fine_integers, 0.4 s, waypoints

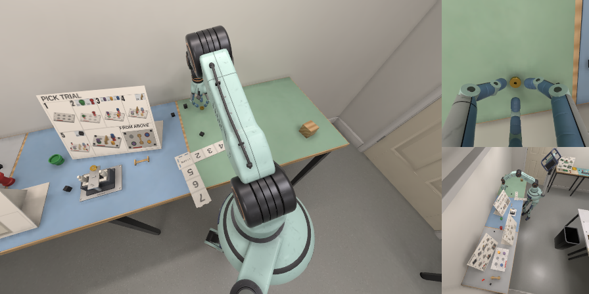R 431 -440 51, 0 1 -100, 100 0 0, 36, tips 0 -26 146, 22 13 146, -22 13 147. Base. Head -63 57. Camera 4 148 708, 25 -48 -84, -89 -46 0
43054,-44028,5063,-22149,-22177,-37,3582,0,-2570,14641,2249,1295,14639,-2239,1337,14658,0,0,0,-10979,10002

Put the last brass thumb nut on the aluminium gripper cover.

43318,-44576,1427,-22170,-22166,-40,3596,0,-2561,14638,2256,1300,14634,-2243,1346,14653,0,-2,0,-10961,9999
